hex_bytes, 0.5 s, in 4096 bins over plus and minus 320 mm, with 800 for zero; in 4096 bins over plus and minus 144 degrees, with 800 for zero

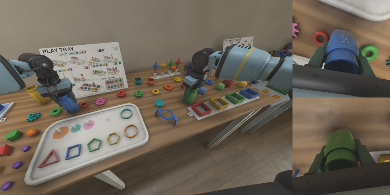R 251 370 426, 2 100 0, 87 -2 50, 54. L -408 364 356, 0 100 2, -90 1 -44, 54. Base. Head -7 43. Camera 1290, 0 68 73, 100 0 0

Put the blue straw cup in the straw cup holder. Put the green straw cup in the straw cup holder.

8147E76AD8008008008DF9316676737FC8077BC8DF800800800800800
